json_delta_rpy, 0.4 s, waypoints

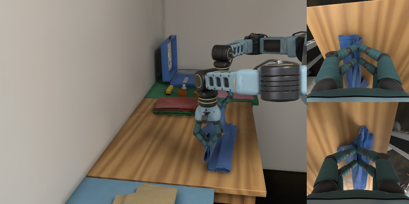R 411 -154 122, -4 0 -100, -100 7 4, 0, tips 18 -11 128, 19 5 128, -19 7 128, -19 -8 128. L 448 196 103, -5 0 -100, 100 -7 -5, 0, tips 19 9 128, 19 -7 128, -19 -7 128, -19 9 128. Base. Camera 397 1295 624, 20 -92 -33, -98 -21 -3

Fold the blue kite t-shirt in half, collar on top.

{"right": {"position": {"x": -31.4, "y": 2.5, "z": 31.5}, "rotation": {"roll": 0.0, "pitch": 1.7, "yaw": 0.0}, "thumb": {"thumb_x": 0.0, "thumb_y": 22.8, "thumb_z": -13.3}, "index": {"index_x": 0.0, "index_y": -31.3, "index_z": -24.2}, "middle": {"middle_x": 0.0, "middle_y": -33.2, "middle_z": -25.2}, "ring": {"ring_x": 0.0, "ring_y": 33.0, "ring_z": -25.2}}, "left": {"position": {"x": -25.3, "y": 1.9, "z": 24.8}, "rotation": {"roll": 0.4, "pitch": 1.8, "yaw": 0.1}, "thumb": {"thumb_x": 0.0, "thumb_y": -22.8, "thumb_z": -13.9}, "index": {"index_x": 0.0, "index_y": 33.2, "index_z": -25.0}, "middle": {"middle_x": 0.0, "middle_y": 33.3, "middle_z": -25.9}, "ring": {"ring_x": 0.0, "ring_y": -34.6, "ring_z": -25.9}}, "base": {"forward": -0.1, "left": 0.4, "turn_left": 0.0}}
